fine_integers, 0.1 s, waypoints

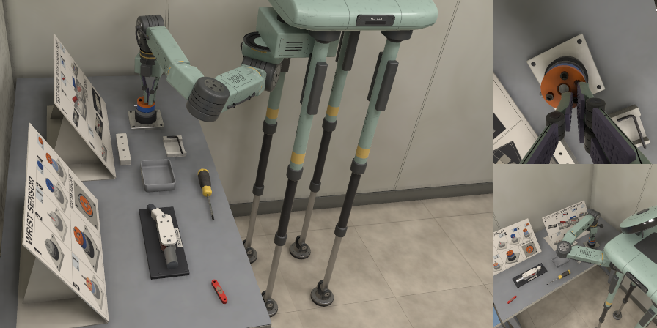R 566 -76 100, 0 0 -100, -90 44 0, 5. Base. Camera 815 1570 1075, -28 -76 -59, -96 27 11
56590,-7574,10023,-16665,26628,4,536,0,0,0

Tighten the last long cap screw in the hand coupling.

56470,-7609,10017,-5839,30852,3,701,38,13,1
